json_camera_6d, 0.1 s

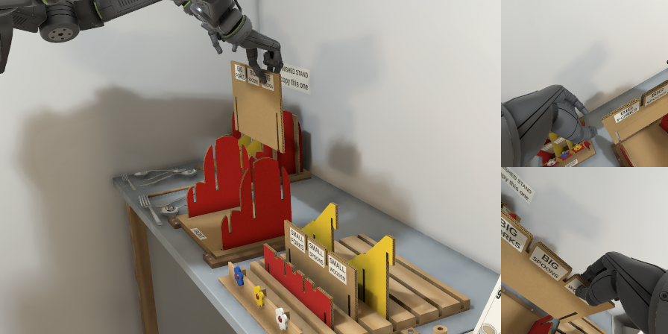R 37 -191 1450, 17 92 34, 90 -29 33, 0, tips 12 31 104, 19 44 106, 6 44 105, -9 36 47, -18 35 43. L -57 -286 1623, 18 98 3, -91 18 -38, 14, tips 13 -21 105, 13 -58 106, 5 -37 62, -8 -34 55, -18 -33 50. Base. Camera 612, -6 -95 -31
{"right": {"position": [0.037, -0.191, 1.450], "rotation": [-0.402, -0.252, 0.880, 0.899, -0.290, 0.327], "gripper": 0.000, "thumb": [0.012, 0.031, 0.104], "index": [0.019, 0.044, 0.106], "middle": [0.006, 0.044, 0.105], "ring": [-0.009, 0.036, 0.047], "little": [-0.018, 0.035, 0.043]}, "left": {"position": [-0.057, -0.286, 1.623], "rotation": [0.378, -0.038, -0.925, -0.907, 0.183, -0.378], "gripper": 0.014, "thumb": [0.013, -0.021, 0.105], "index": [0.013, -0.058, 0.106], "middle": [0.005, -0.037, 0.062], "ring": [-0.008, -0.034, 0.055], "little": [-0.018, -0.033, 0.050]}, "base": [0.000, 0.000, 0.000]}

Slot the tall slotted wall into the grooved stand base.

{"right": {"position": [0.037, -0.192, 1.449], "rotation": [-0.402, -0.252, 0.880, 0.899, -0.291, 0.327], "gripper": 0.000, "thumb": [0.016, 0.058, 0.090], "index": [0.015, 0.028, 0.098], "middle": [0.004, 0.033, 0.098], "ring": [-0.009, 0.036, 0.047], "little": [-0.018, 0.035, 0.042]}, "left": {"position": [-0.053, -0.277, 1.620], "rotation": [0.378, -0.037, -0.925, -0.907, 0.184, -0.378], "gripper": 0.014, "thumb": [0.013, -0.021, 0.105], "index": [0.013, -0.057, 0.105], "middle": [0.006, -0.036, 0.063], "ring": [-0.009, -0.034, 0.055], "little": [-0.018, -0.032, 0.050]}, "base": [0.000, 0.000, 0.000]}
